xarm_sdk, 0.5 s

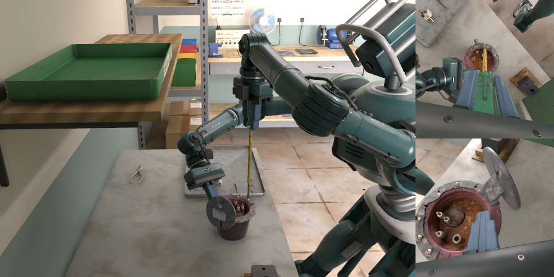R 495 39 100, -37 62 -69, 80 59 10, 0. L 403 1 336, 0 -1 -100, -50 86 -1, 23. Base. Camera 568 956 703, -5 -92 -39, -100 5 -1
right.set_servo_cartesian([495.4, 39.1, 100.1, 171.8, -45.6, 131.9])
right.set_gripper_position(0)
left.set_servo_cartesian([403.0, 1.3, 336.0, -179.6, -0.3, -149.7])
left.set_gripper_position(179)
base.move(0.0, 0.0, 0.0)

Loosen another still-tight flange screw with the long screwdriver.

right.set_servo_cartesian([495.6, 37.9, 94.2, 172.6, -45.1, 131.3])
left.set_servo_cartesian([404.1, 0.0, 332.7, -179.6, -0.4, -149.6])
left.set_gripper_position(2)
